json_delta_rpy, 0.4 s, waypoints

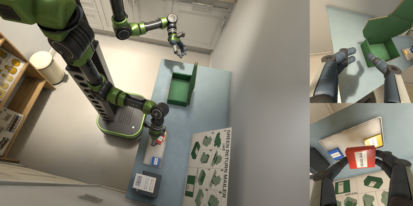R 446 -367 1014, 15 -4 -99, 24 97 0, 59, tips 0 -38 145, 12 38 146, -12 38 147. L 478 228 1051, 63 -49 -60, -35 -87 35, 26, tips 0 22 146, 12 -21 147, -12 -21 147. Base. Camera 475 -634 2105, -8 40 -91, 97 22 1

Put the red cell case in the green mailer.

{"right": {"position": {"x": 46.0, "y": 167.9, "z": 0.9}, "rotation": {"roll": -0.5, "pitch": -3.6, "yaw": 18.3}, "grip": 0.35, "thumb": {"thumb_x": 0.0, "thumb_y": 12.8, "thumb_z": -1.9}, "index": {"index_x": 0.0, "index_y": -11.7, "index_z": -1.3}, "middle": {"middle_x": 0.0, "middle_y": -13.4, "middle_z": -1.9}}, "left": {"position": {"x": 0.0, "y": 0.7, "z": -0.2}, "grip": 0.21, "thumb": {"thumb_x": 0.0, "thumb_y": 0.2, "thumb_z": 0.1}, "index": {"index_x": 0.0, "index_y": 0.1, "index_z": 0.1}, "middle": {"middle_x": 0.0, "middle_y": 0.0, "middle_z": 0.1}}}
